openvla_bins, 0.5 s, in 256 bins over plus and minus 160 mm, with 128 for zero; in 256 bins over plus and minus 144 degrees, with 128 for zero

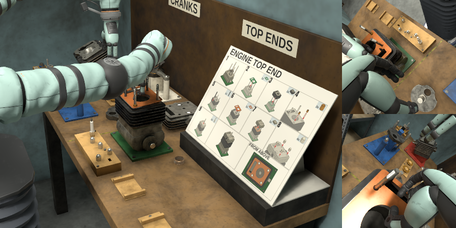R -107 -65 1338, -5 91 41, -46 -38 80, 11, tips 14 23 91, 15 54 92, 5 37 53. L -212 -199 1412, -24 63 74, -39 -76 53, 48, tips 13 -9 105, 20 -70 105, 5 -70 105. Base. Camera 1477, 2 -90 -44

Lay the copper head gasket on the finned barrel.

127 129 128 128 128 128 0 128 128 128 128 128 128 128 128 128 128 128 128 128 128 128 152 128 128 128 128 128 128 128 128 128 128 128 128
